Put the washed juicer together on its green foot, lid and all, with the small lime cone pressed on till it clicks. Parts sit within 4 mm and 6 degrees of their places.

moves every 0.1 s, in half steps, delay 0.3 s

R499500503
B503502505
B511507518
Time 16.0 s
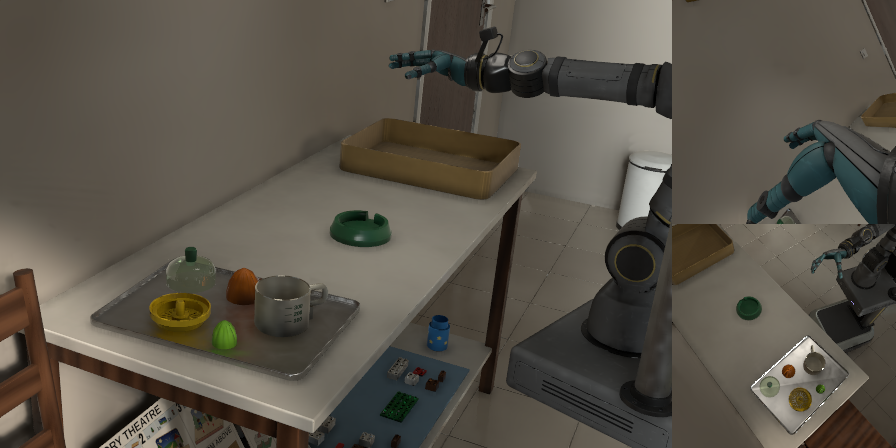C522 R538580624404517480479496598081t513490603i518589604m503590605e657580569

B520514536
B529521551
B535525562
R498500501 B537527566
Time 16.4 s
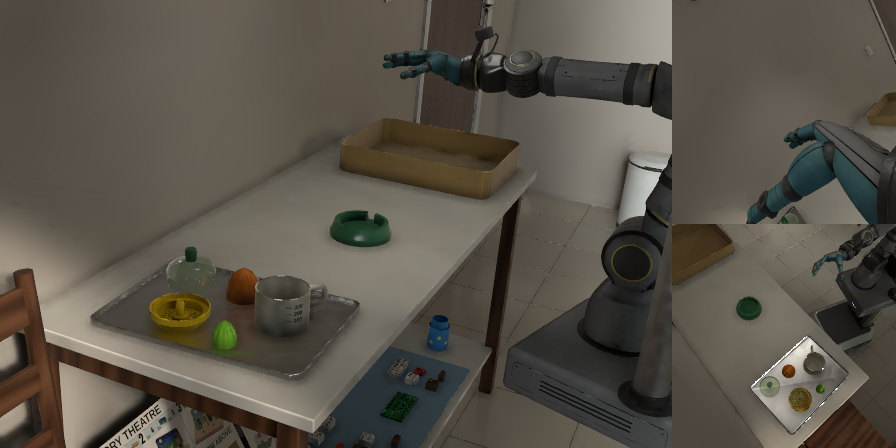C522 R533580620404517477475496597081t513490603i518589604m503590605e655580570

B536526564
B532523557
B525517544
B515510527
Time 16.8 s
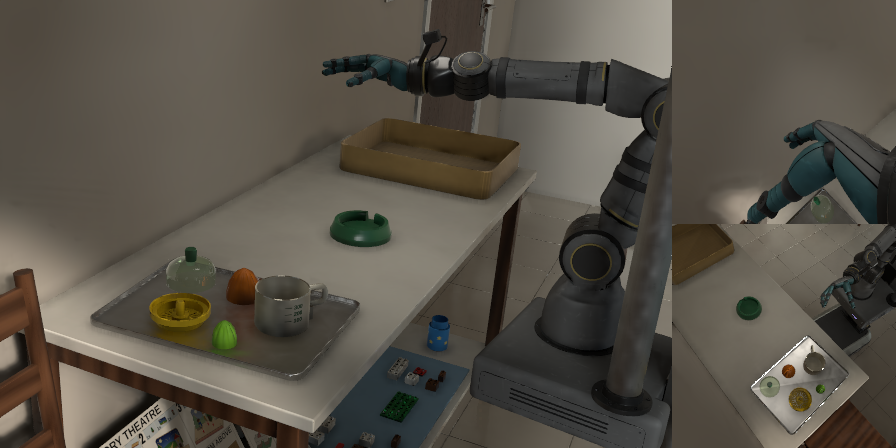C522 R507580600410517460459496591081t513490603i518589604m503590605e638580572

hold
hold
hold
hold
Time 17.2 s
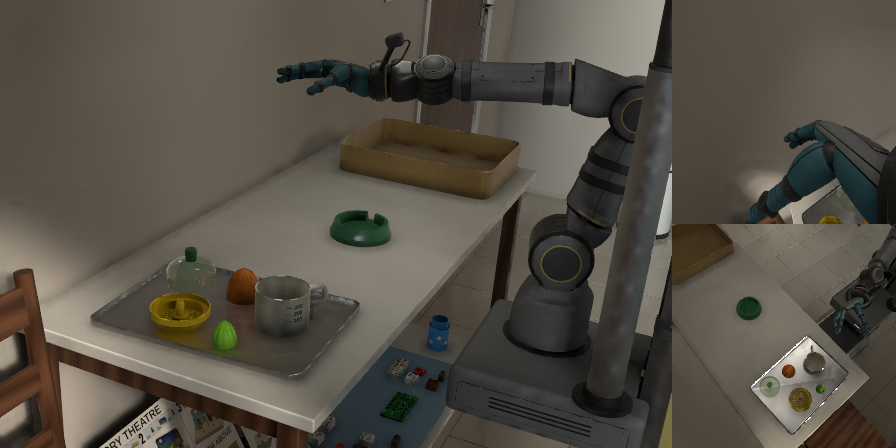C522 R494580585415517450449496586081t513490603i518589604m503590605e625580572

hold
hold
hold
Rt500498500i500503499m500501500
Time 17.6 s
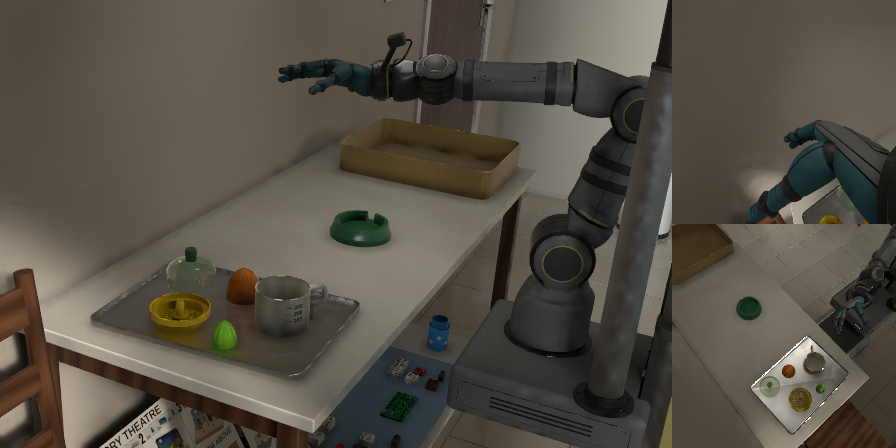C522 R494580586415517450449496586081t513490603i518589604m503590605e625580572

Rt500492496i500510495m500506497
Rt498486492i500516490m500513492
Rt500483488i500517488m500518488
Rt499486489i500515489m500513490
Ri500511490m500510492
Rt501496496i500504495
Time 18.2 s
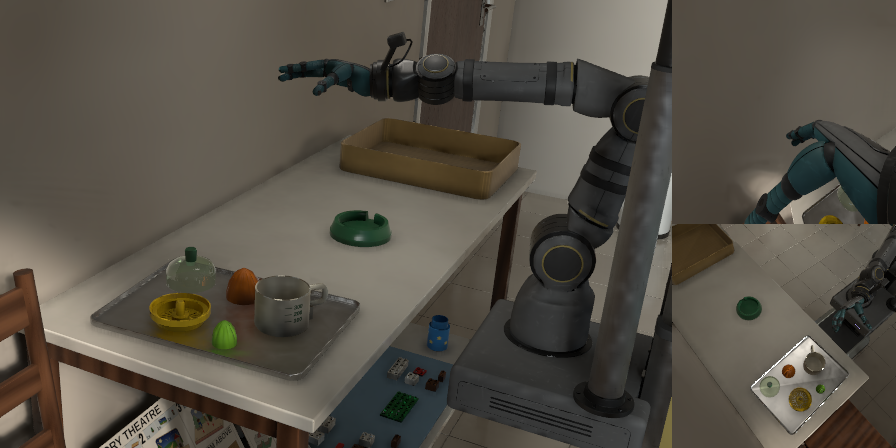C522 R494580586415517450449496586081t512480599i518598600m503598601e625580572

hold
hold
R495506502500502500500
R482522504497506499500
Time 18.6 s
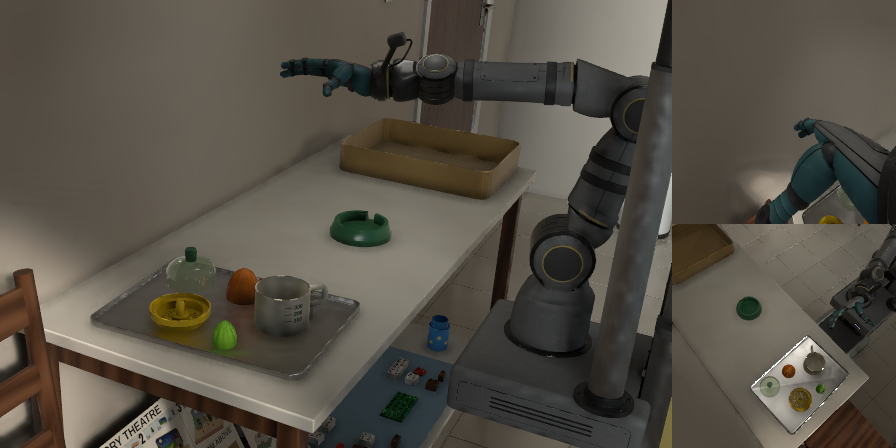C522 R494580586415517450449496586081t512469589i518611590m503610591e625580572

R466552506494516496500
R448592512490528491500e446488502
R444640516487542481500e427486504
R454690525488556468500
R482734528492566451500
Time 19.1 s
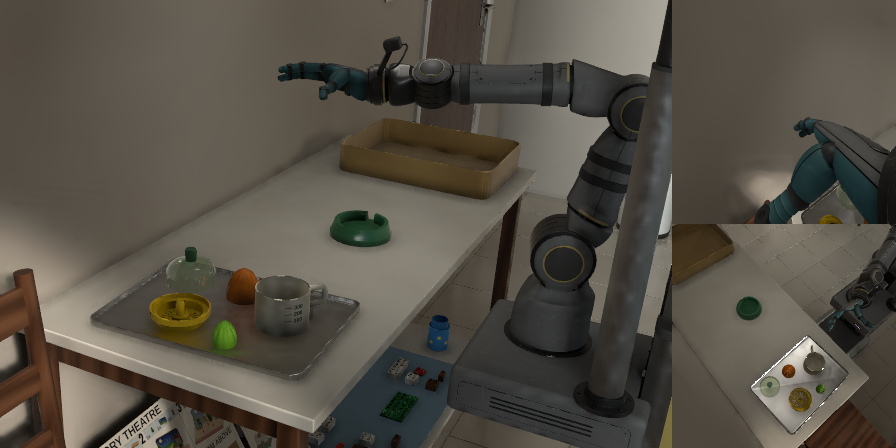C522 R492583586414517453451497587081t513469589i518610589m503611591e623579573

R524762529498572435500
R568766520503570422500
R602742512508562418500
R615700502509552422500
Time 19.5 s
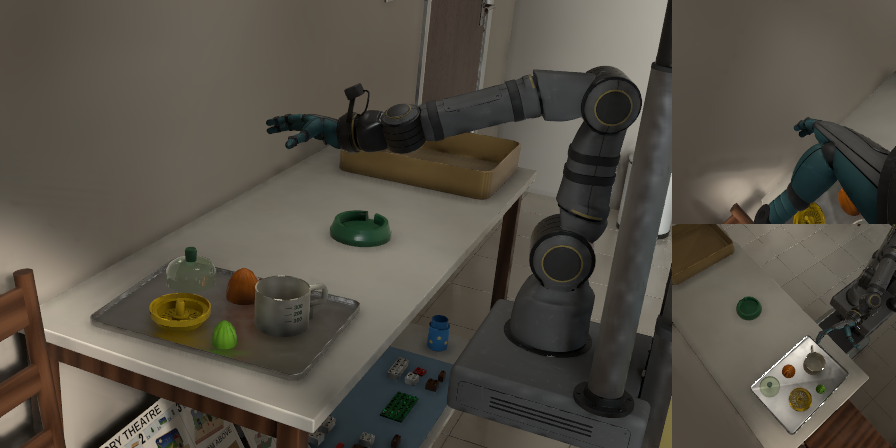C522 R484609590407527475477508597081t513469589i518610589m503611591e610577574

R606644497508538433500
R575588496504524455500e460508509
R541544499502512475500
hold
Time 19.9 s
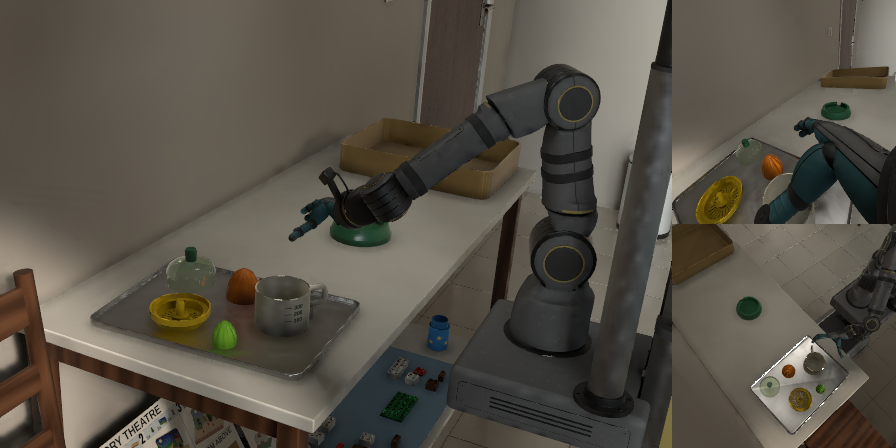C522 R497650593423563508515507599081t513469589i518610589m503611591e595578575

hold
hold
hold
hold
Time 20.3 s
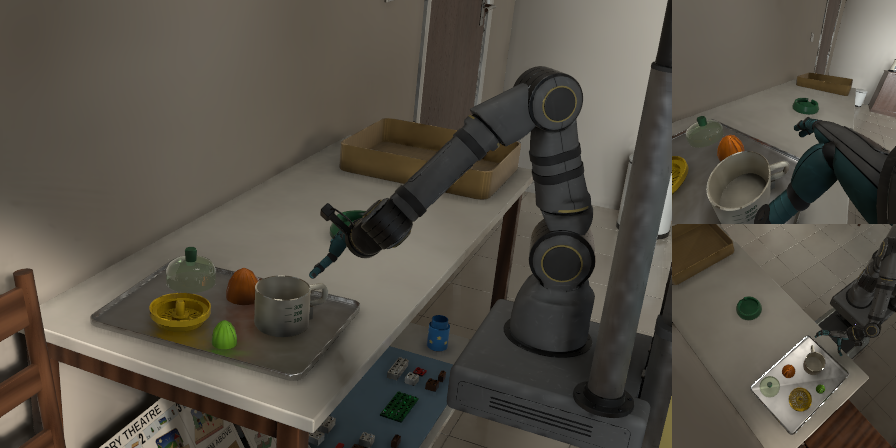C522 R507662593438577517526500596081t513469589i518610589m503611591e590579576

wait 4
R485516506
R469536509
R450558516
R439572516
R438574519
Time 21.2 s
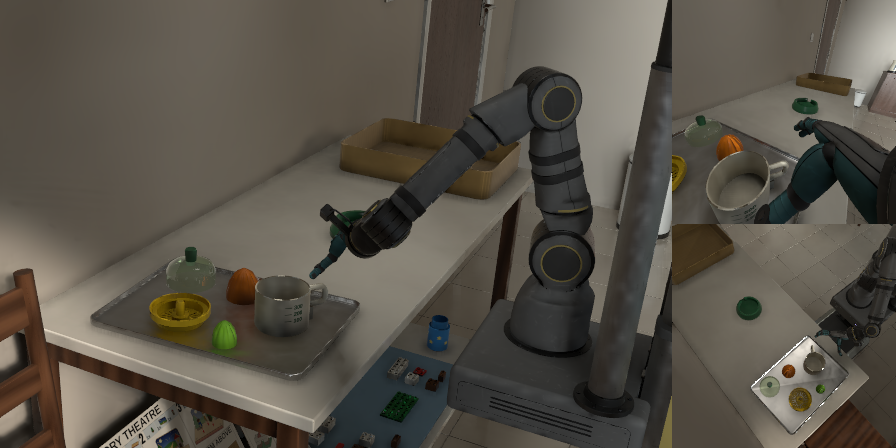C522 R507662593438577517526500596081t513469589i518610589m503611591e589579577

R442570517
R454556514
R465542511
R481524506
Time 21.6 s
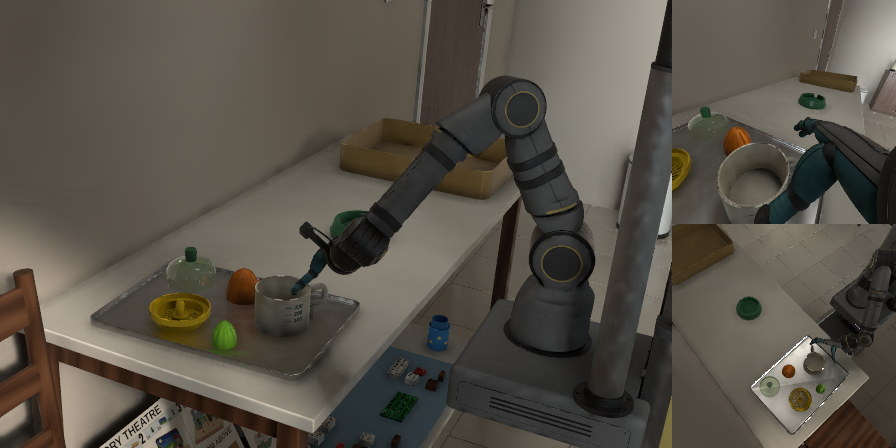C522 R498672596439577517527500596081t513469589i518610589m503611591e576584580

R491512504
hold
hold
R501500502499500498500
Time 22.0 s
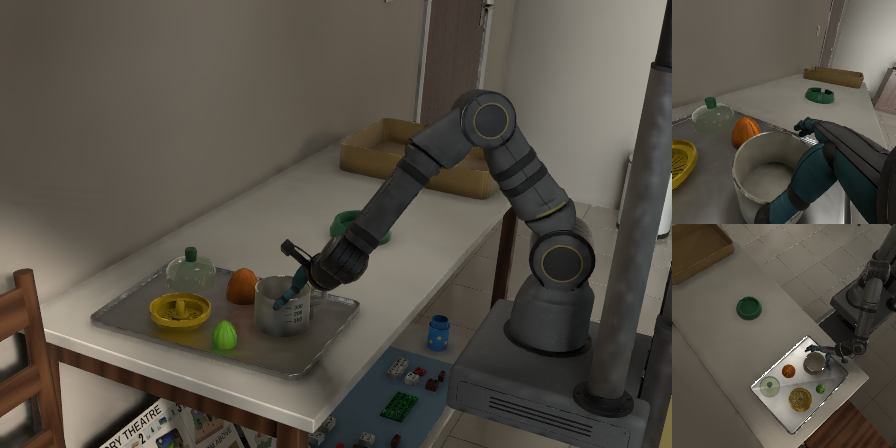C522 R492680597438577517527500596081t513469589i518610589m503611591e567590582

hold
hold
hold
Rt504504506i502496505m500496506
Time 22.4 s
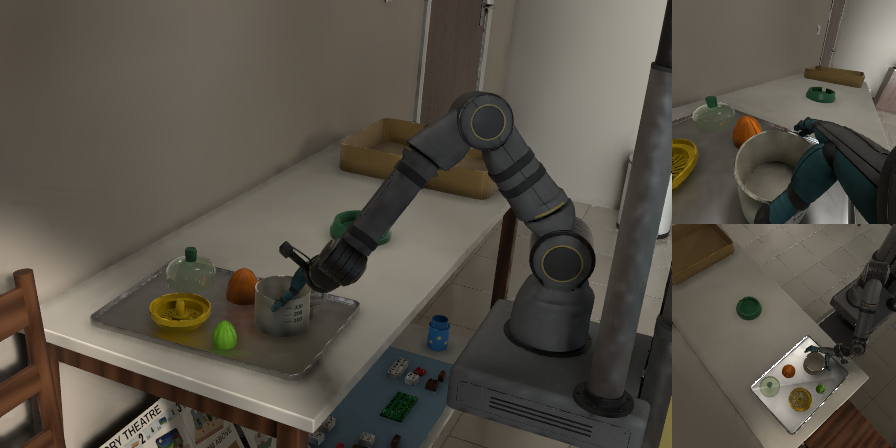C522 R491681597438577517526500596081t513469589i518610589m503611591e567590582

Rt505512511i501496505m500492506
Rt501514511i501488507m500489506
Rt494516509i500488507m500487505
Rt494518506i500487506m500488504
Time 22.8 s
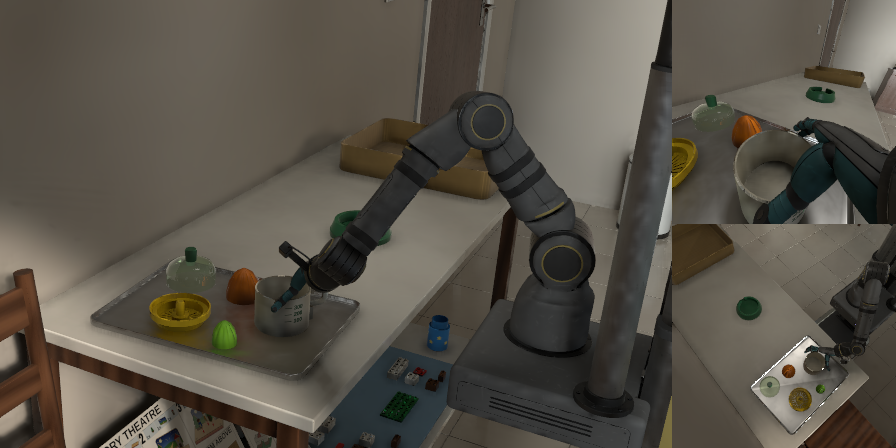C522 R491681597439577517526500596081t515471592i519609591m503609593e567590582

Rt492521505i500488505m500490504
Rt491526504i499487505m500490504
Rt494528503i499487504m500489503
Rt500526503i499487504m500488502
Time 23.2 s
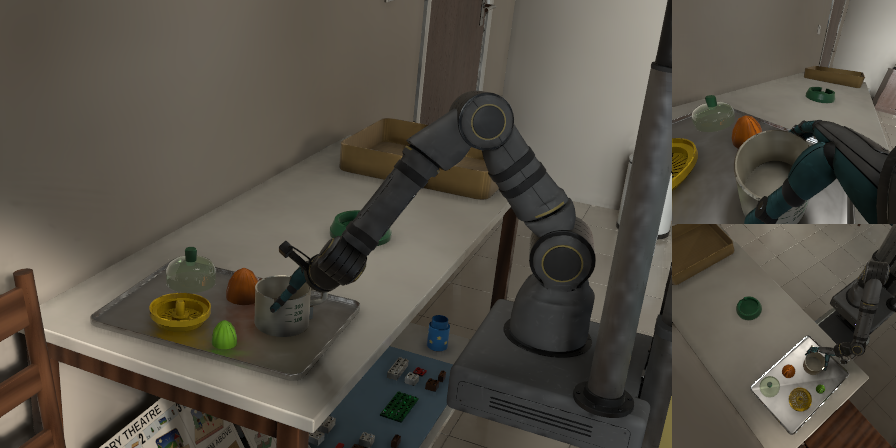C522 R491680597439577517527500596081t512486602i519599598m503597599e567590582

Rt503521504
Rt506520504i498487504
Rt506520504i498489504
hold
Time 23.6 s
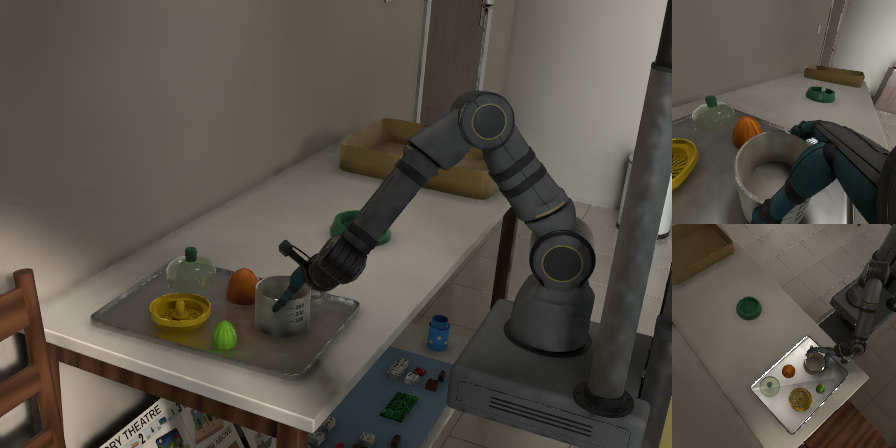C522 R491680597439577517527500596081t509491602i520597599m503596601e567590582

hold
R499474503
R502450510498498501500
R513436545499492503500
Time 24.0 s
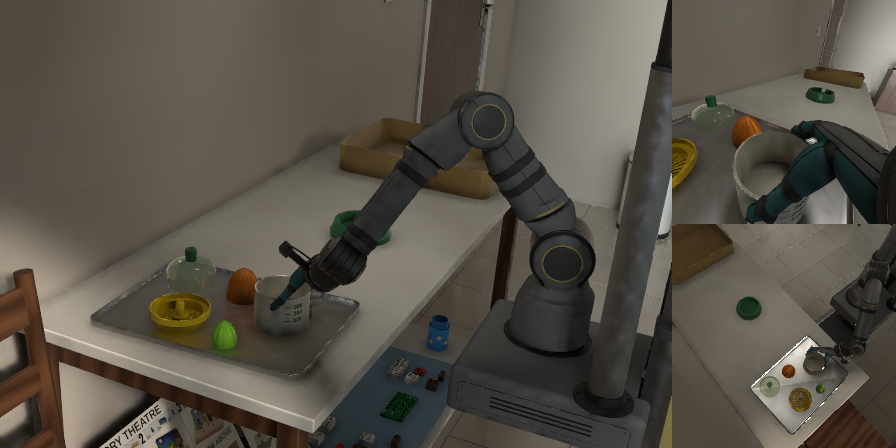C522 R492680597439577517526500596081t515490603i519597598m503595600e567590582

R530442583500488500500
R542458619500482500500
R549474636500480500500
R552484643500478500500
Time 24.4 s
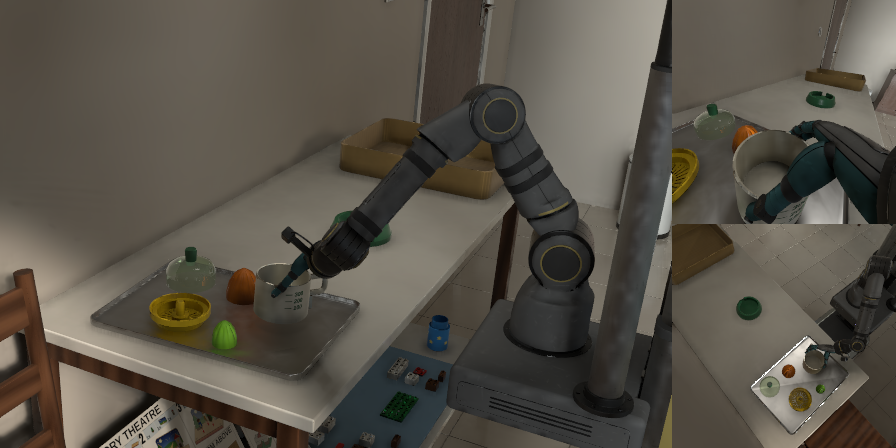C522 R492674601438577515524500597081t515490603i518597598m503595600e571587582

R553490645500478500500
R553492645500478500500
R553492645500480500500
R555492644500480500500
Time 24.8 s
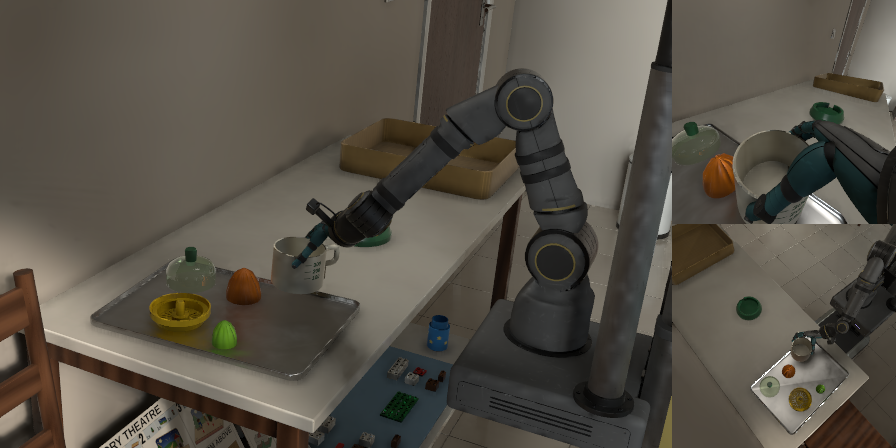C522 R499669622437577508513500599081t516490603i518597598m502595600e583582585

R556494646500480500500
R556496646499478498500
R556496646501478497500
R556496646501478497500
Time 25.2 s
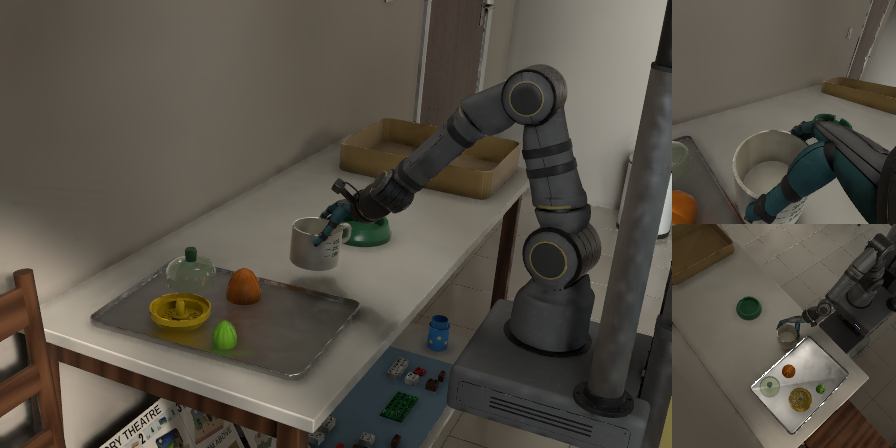C522 R507668644436577501501500600081t516490603i518597598m502595600e588580589

R556494646502478499500
R555488649501478502500
R553484649502478504500
R554482651502478504500
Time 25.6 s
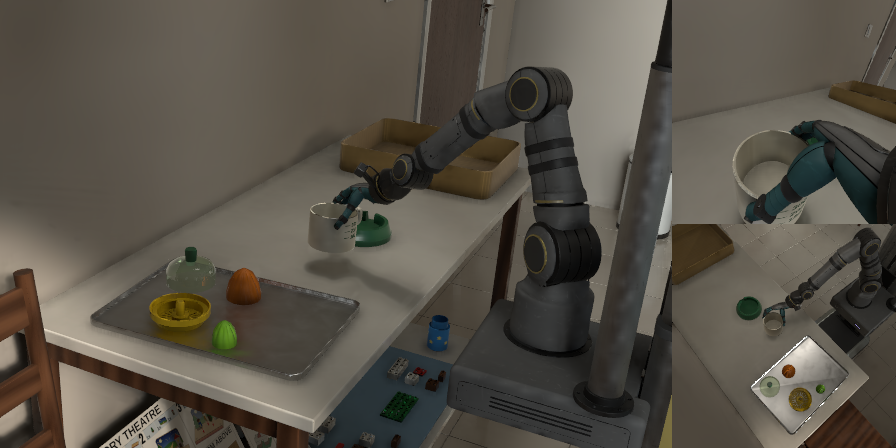C522 R515668667438578492489501599081t516490603i518597598m502595600e593583602

R553484649503480503500
R552490637503482501500
R545498618503484501500
R533510584501488502500
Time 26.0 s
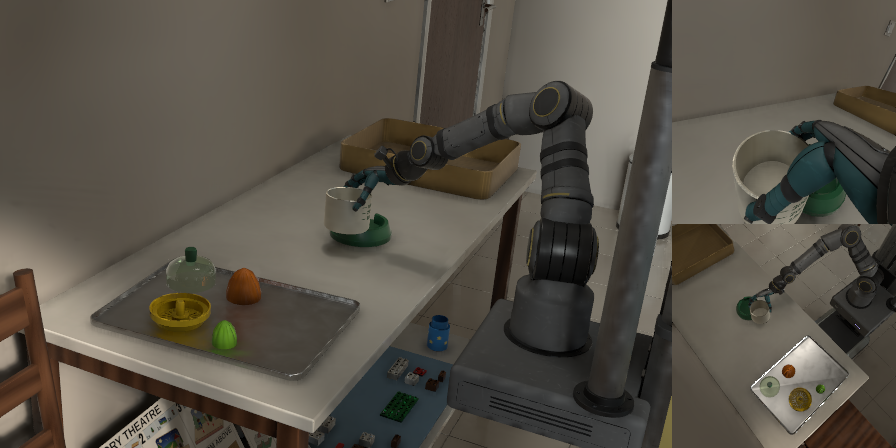C522 R523666690439577484476501597081t516490603i518597598m502595600e609595622

R520518555501492502500
R509518526
R503510512
hold
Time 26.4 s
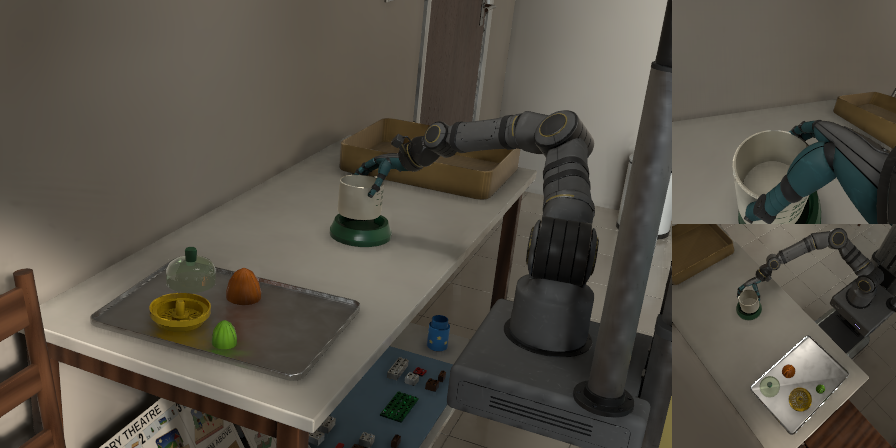C522 R530666708440577479468501595081t516490603i518597598m502595600e616611633

hold
hold
hold
hold
R499498498
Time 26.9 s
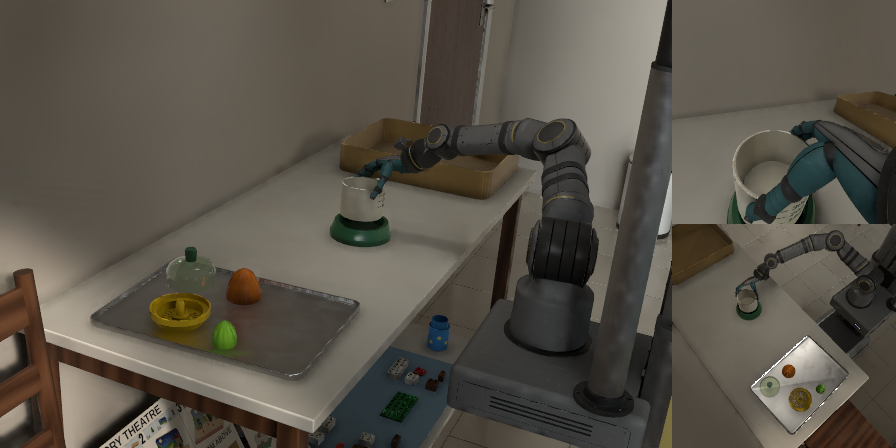C522 R531668710440577479467500594081t516490603i518597598m502595600e616616636

R498498496
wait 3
R500508500505496496500
R502518499508494494500
R502526499508494494500
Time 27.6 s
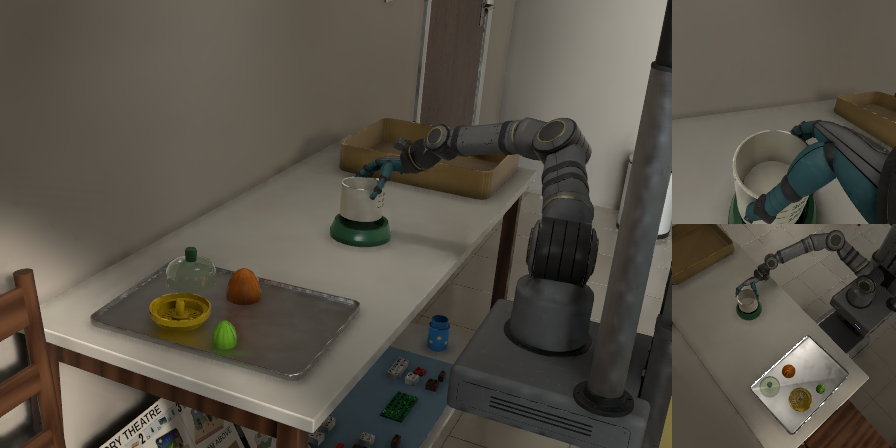C522 R531668710440577479467500594081t516490603i518597598m502595600e616615635

R502530499
R500532500
R500534500
R500530500
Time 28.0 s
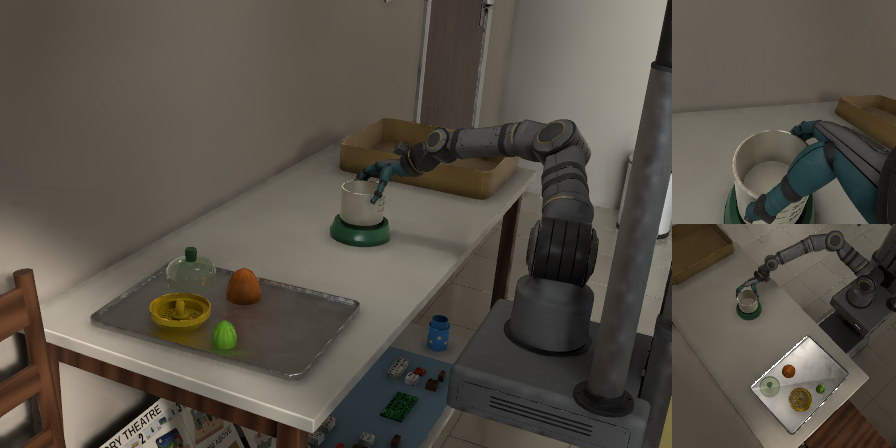C522 R531671710442579480464498593081t516490603i518597598m502595600e616616636

R500524500
R500514500
hold
hold
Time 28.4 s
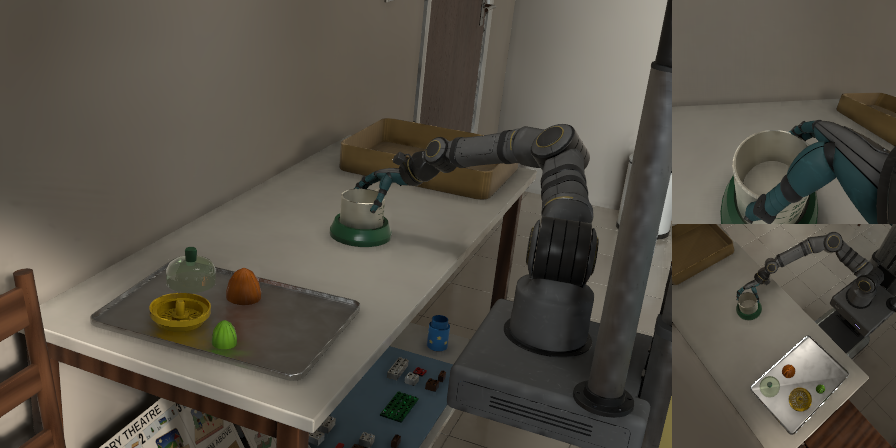C522 R531676710443580480464497593081t516490603i518597598m502595600e616619637

hold
R495502498500500500500
Rt494520502
Rt491521501i500490503
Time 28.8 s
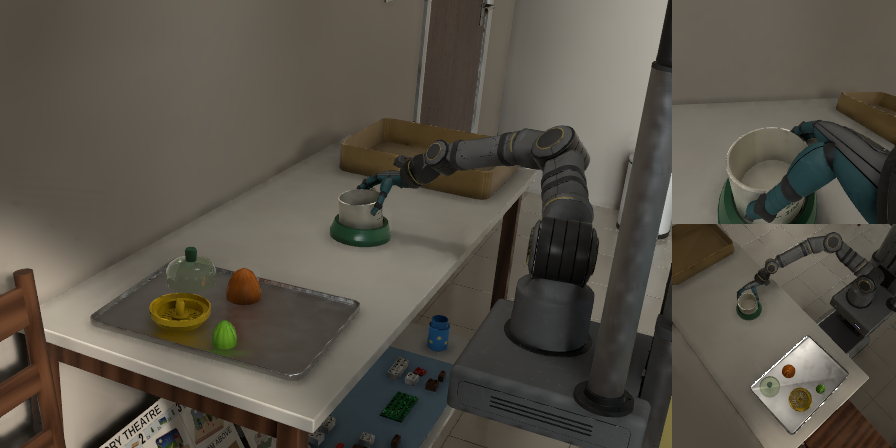C522 R532677710443580481464497593081t515492603i517595599m503592601e616619637

Rt489522500
R495500498500498500500t495522501i500489503
R497498499500494500500t506518503i500491503m499493501
R498500501497492503500t518514504i499492503m498494501
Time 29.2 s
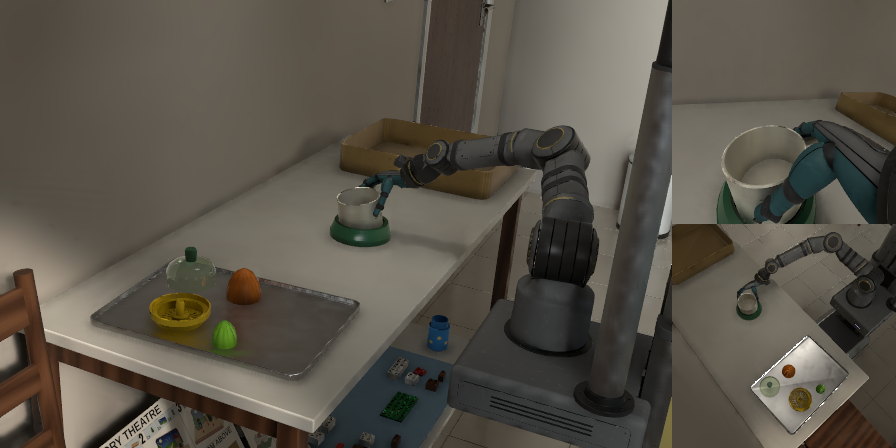C522 R532677711443580481465497593081t505494603i517595599m503592601e616619637

R500504500496494506500
R500508500494498511500
R500512500494500516500
R500514500494500516500
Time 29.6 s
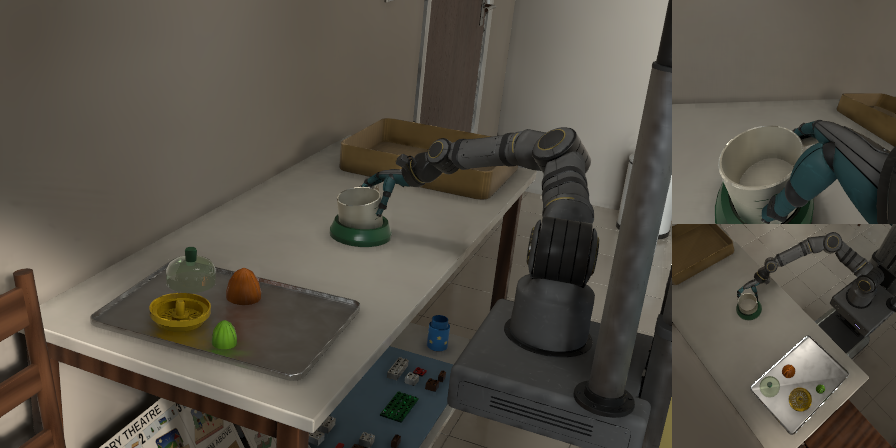C522 R533677711443580479462497592081t503497603i515593600m502590601e617620637

R500514500494500516500
R500514500494502516500
R499514498495502513500
hold
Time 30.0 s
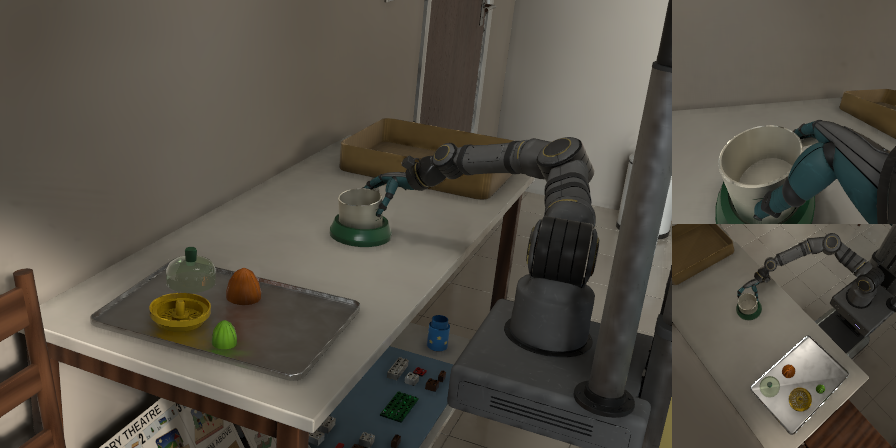C522 R534678711438575476461497592081t508496604i515593600m502590601e620625638

R495508498
hold
hold
hold
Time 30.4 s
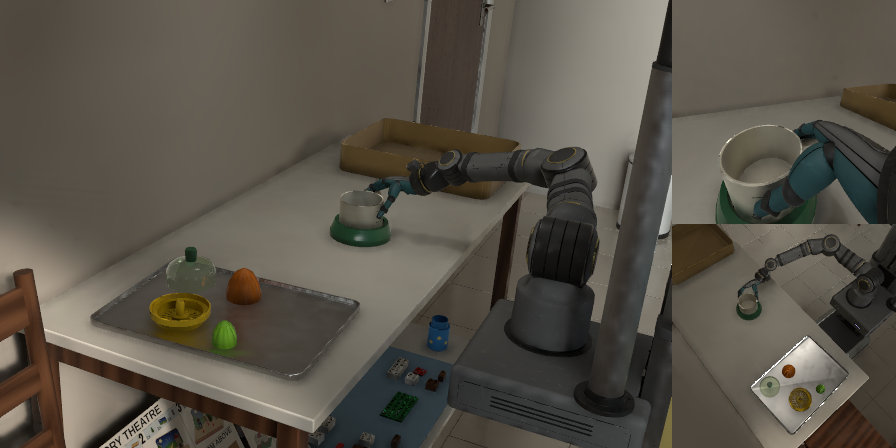C522 R535679712434570475461496592081t509496604i515593600m502590601e622629639

Rt501508501i500496501m500497500
Rt499500500i500500501m500500501
Rt500499500i500501499m500501499
Rt501499500i500502499m500502499
Rt501499500i500502498m500502498
Rt501499500i500503498m500503498
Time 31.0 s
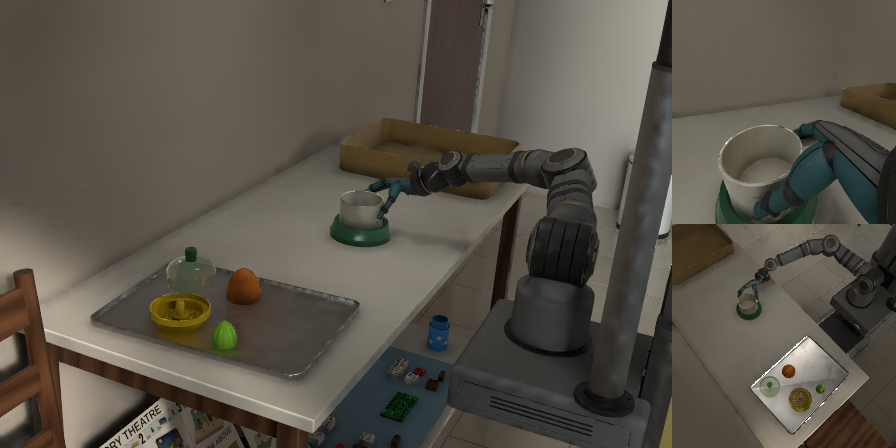C522 R534680712433570475462496592081t509495604i514594600m502590601e622630639

R497500499t502490496i502511492m501513493
Rt504481490i503513491m501515492
Rt502483491i503510493m501512495
Rt501491495i502504498m501505499
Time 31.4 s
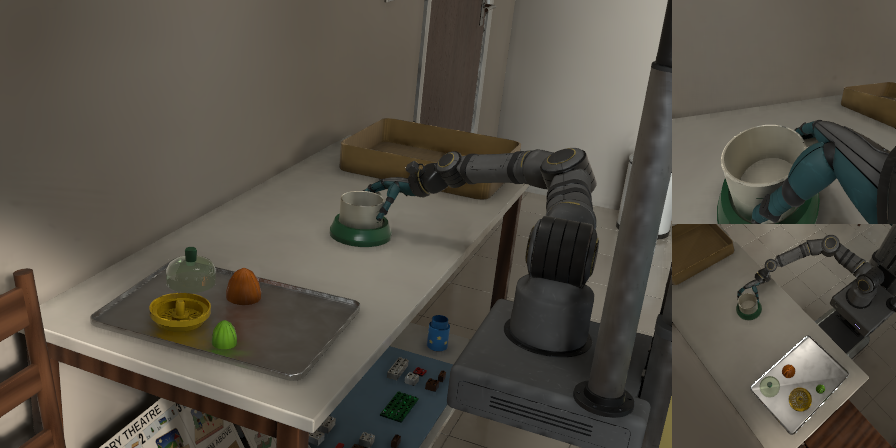C522 R534680711433570475462497592081t509492603i514597598m502593599e622630639

Rt501499499i501499502m501500502
Ri500497503m500497503
Rt501501499i500496503m500496503
Ri500495503
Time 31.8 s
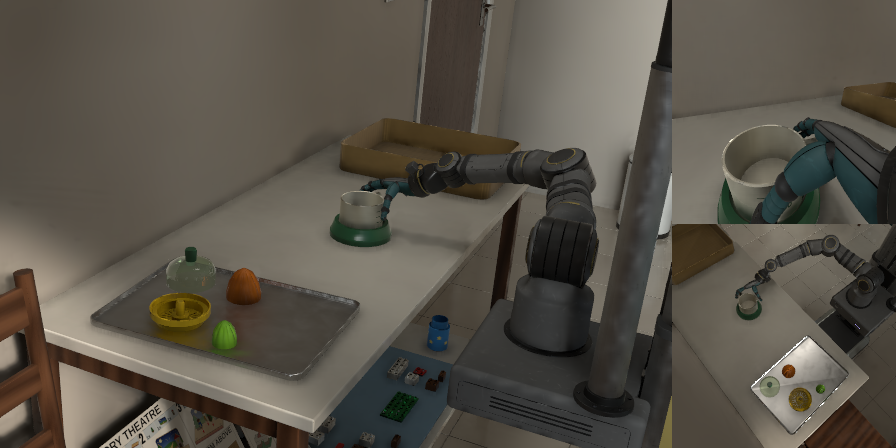C522 R534680711433570475462497592081t511475595i517608590m503607593e622630639

Ri500497503
hold
hold
hold
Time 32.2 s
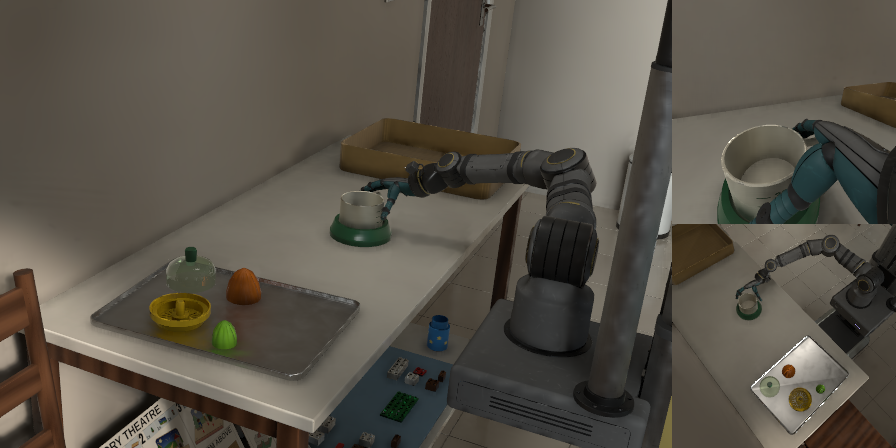C522 R534680711433570475462497592081t512476595i517605594m503604596e622630639

R508490503
R524474509
R547450517
R570426524
R560418506
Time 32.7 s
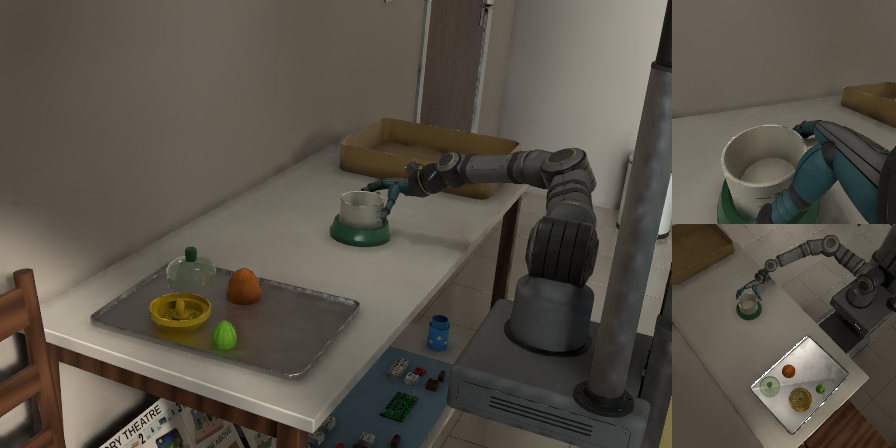C522 R534680711433570475462497592081t513476595i517603596m503603597e622630639

R519426470
R470446428500502500500
R437468401499504498500
R418486390
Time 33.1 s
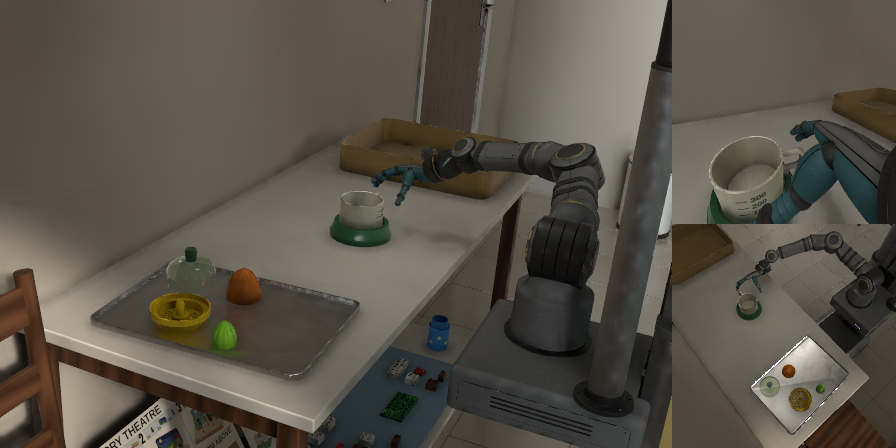C522 R543670714433570475462496593081t513476595i517603596m503603597e626626637

R411494386497504499500
R406500386497504499500
R406502386
R408504385499502498500
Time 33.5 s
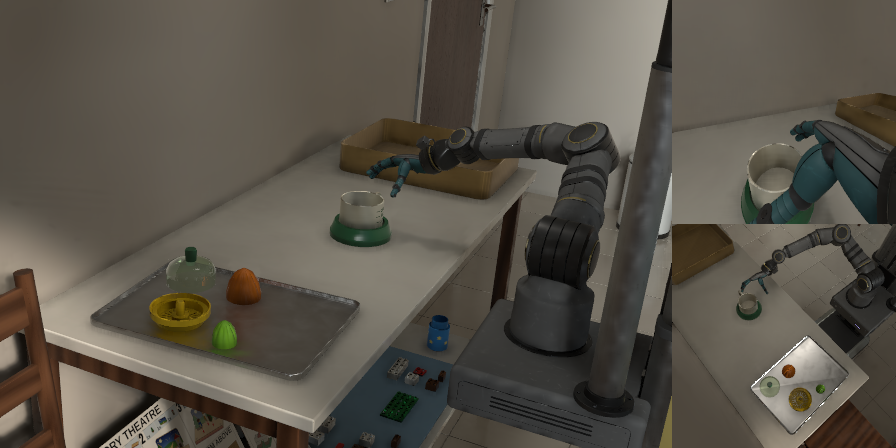C522 R536663701433570477464496593081t513476595i517603596m503603597e628614631

R408504385499502498500
R408506385500504496500
R406508386
R406510386501504497500
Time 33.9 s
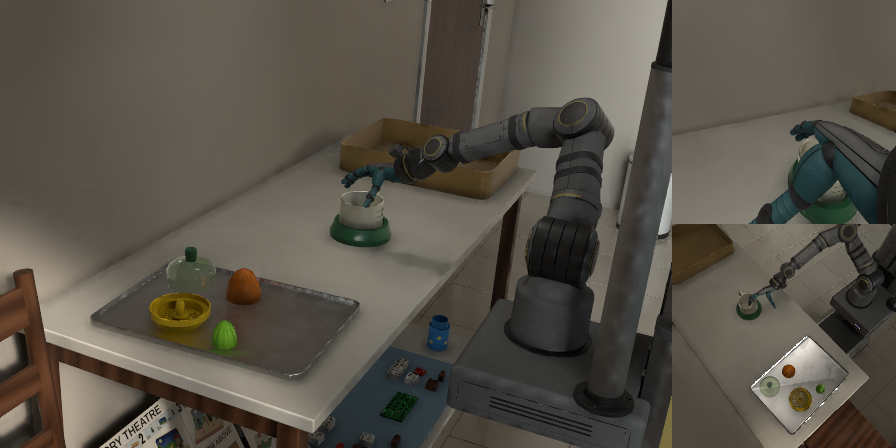C522 R521663683433570477466498594081t513476595i517603596m503603597e620602626

R406512386499504498500
R409514387499504498500
R409514387499504498500
R409514387501504497500
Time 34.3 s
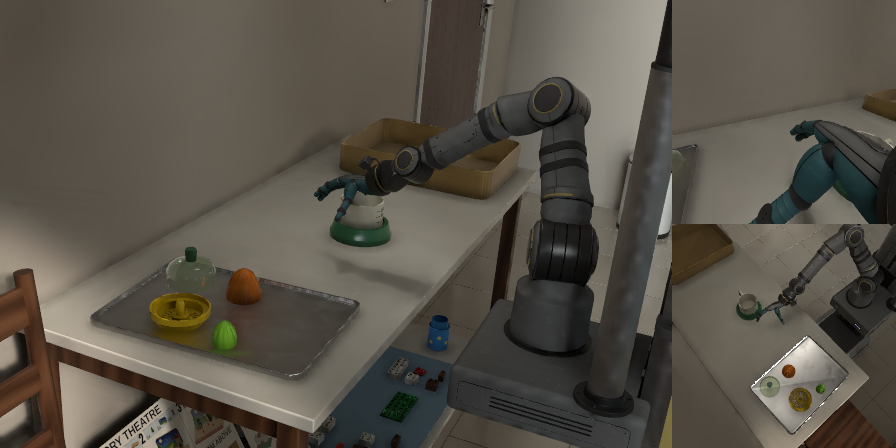C522 R506665665434572478467498594081t513476595i517603596m503603597e605592618

R407516388501504497500
R407518388
R408522385499504498500
R408526385
